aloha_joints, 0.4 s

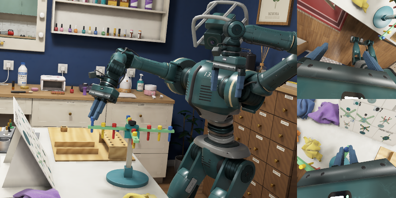R joints 103 16 -101 78 -97 62 -135, 613 -12 253, 48 18 -86, 34 -94 0, 15. L joints 13 128 13 114 -45 96 -153, 297 349 418, 0 0 -100, 0 -100 0, 110. Torso joints 410. Base. Camera 1265 1336 603, -54 -82 -17, -84 54 10
[0.224, 2.239, 0.222, 1.992, -0.777, 1.675, -2.677, 1.00, 1.804, 0.286, -1.770, 1.357, -1.693, 1.091, -2.348, 0.14, 0.410, 0.000, 0.000, 0.000]

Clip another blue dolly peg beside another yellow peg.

[0.224, 2.239, 0.222, 1.992, -0.777, 1.675, -2.677, 1.00, 1.787, 0.286, -1.780, 1.362, -1.710, 1.074, -2.337, 0.00, 0.410, 0.000, 0.000, 0.000]
